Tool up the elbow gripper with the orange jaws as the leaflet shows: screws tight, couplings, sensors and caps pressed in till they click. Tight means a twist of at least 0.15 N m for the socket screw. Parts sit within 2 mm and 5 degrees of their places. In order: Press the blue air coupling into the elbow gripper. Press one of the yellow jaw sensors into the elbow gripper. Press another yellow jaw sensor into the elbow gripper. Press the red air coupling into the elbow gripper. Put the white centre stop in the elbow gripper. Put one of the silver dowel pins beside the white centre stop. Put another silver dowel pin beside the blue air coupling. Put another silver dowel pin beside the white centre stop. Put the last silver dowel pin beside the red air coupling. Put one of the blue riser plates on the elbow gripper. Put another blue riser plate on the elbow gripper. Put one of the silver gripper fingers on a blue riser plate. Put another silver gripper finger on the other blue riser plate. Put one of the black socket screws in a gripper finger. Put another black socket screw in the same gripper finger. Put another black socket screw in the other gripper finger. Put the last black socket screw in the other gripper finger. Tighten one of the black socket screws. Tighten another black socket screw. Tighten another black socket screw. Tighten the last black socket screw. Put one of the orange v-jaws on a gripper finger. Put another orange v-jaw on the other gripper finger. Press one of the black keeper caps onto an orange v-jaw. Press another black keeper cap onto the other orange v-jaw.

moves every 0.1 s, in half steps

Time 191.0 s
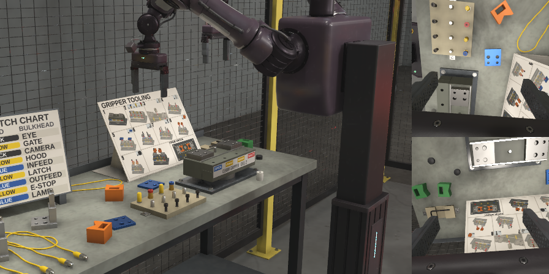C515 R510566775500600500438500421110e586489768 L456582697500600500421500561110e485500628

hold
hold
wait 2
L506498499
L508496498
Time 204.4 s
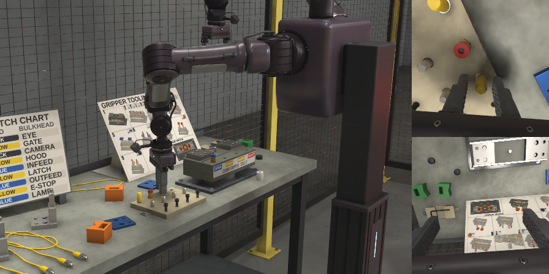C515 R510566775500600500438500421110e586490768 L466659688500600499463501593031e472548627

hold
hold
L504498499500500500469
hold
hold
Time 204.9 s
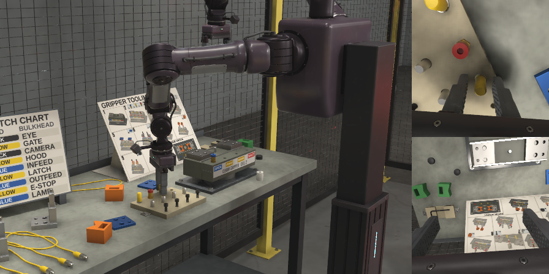C515 R510566775500600500438500421110e587490768 L466660688500600500463500593031e472548627

L502498500
hold
hold
hold
hold
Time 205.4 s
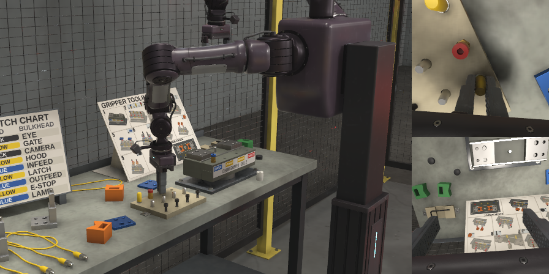C515 R510566775500600500438500421110e586490768 L466660688500600500463500593012e472548627

L502478500
L504456501500502500500
L514434509500506500500
Re493502497 L526420517500512500500e498462502
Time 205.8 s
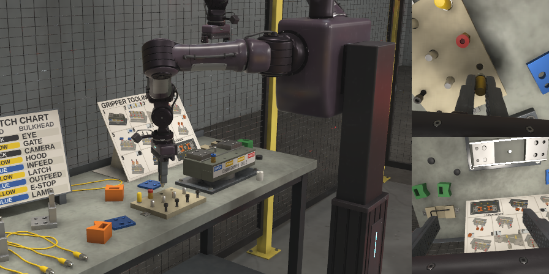C515 R510566775500600500438500421110e587490768 L468649689500600500466500594012e472545624

L544416536500520500500
L564424550500524500500
L576438560498528500500
L581450567498530500500
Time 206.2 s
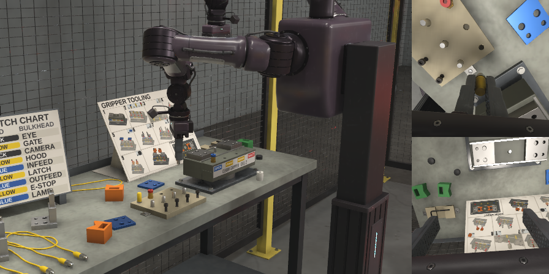C515 R510566775500600500438500421110e587490768 L482634700500600500485500599012e472537631

L586462570500532500500e504472587
L588470569500532498500e512460596
L588476567500532498500e518470596
L590480569500532500500e522486594
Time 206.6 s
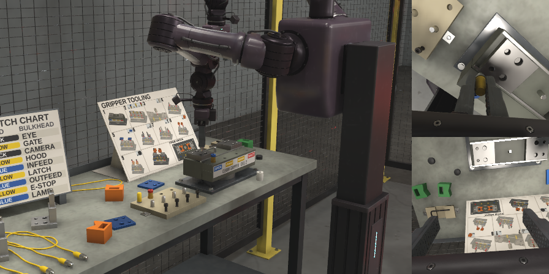C515 R510566775500600500438500421110e586490768 L501628716500600499510501600012e474531651

L590486571502532500500e530494596
L588492571502530500500
L586498568500526500500
L580508561500522500500
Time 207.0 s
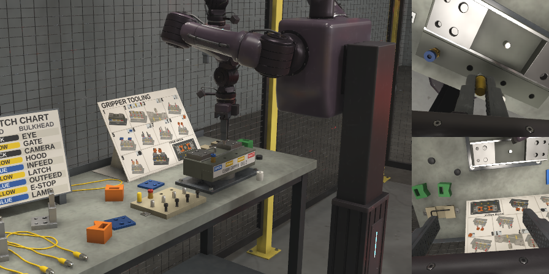C515 R510566775500600500438500421110e586490768 L518627730500600499529501596012e482530672

L566522550502518500500
L548532535502512500500
L526534519502508500500
L509530506
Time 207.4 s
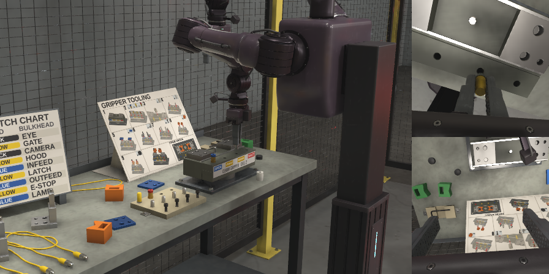C515 R510566776500600500438500421110e587490768 L529633739500600500539500592012e489535684

L502516500
hold
hold
hold
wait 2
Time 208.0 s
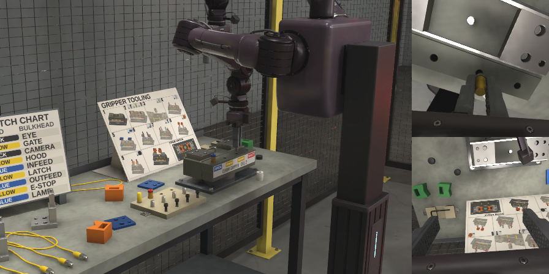C515 R510566775500600500438500421110e587490768 L529635739500600500539500592012e490536684

L499500496
L499500494
hold
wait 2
L502500498
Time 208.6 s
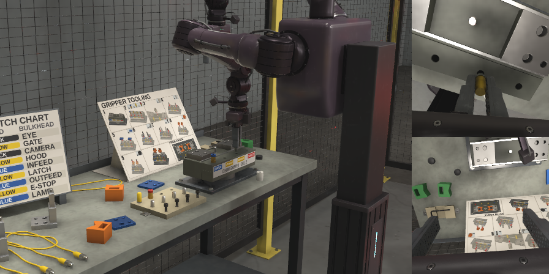C515 R510566775500600500438500421110e587490768 L529636738500600500539500592012e489536684

L502504498
L502508498
L502508498
L502508498
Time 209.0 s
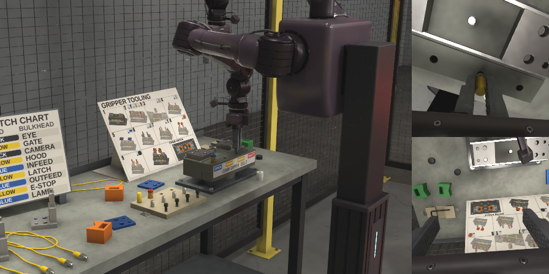C515 R510566775500600500438500421110e587490768 L529637738500600500539500592012e489537684

L502508498
L500508498
L500510498
L500510498
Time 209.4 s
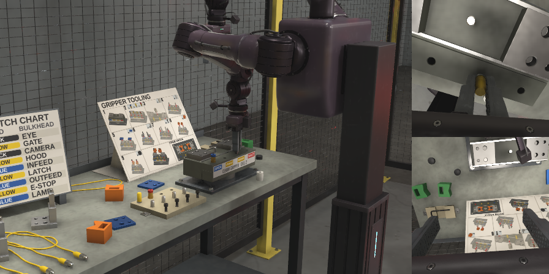C515 R510566775500600500438500421110e587490768 L529639738500600500539500592012e490538685

L500508498
L502508498
L502510498
L502514498
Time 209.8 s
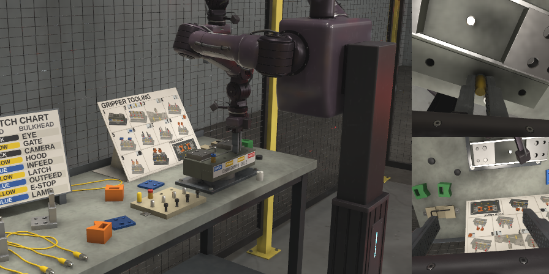C515 R510566775500600500438500421110e586490768 L529640738500600500539500592012e490539685

L502518498
L502520498
hold
L500500500
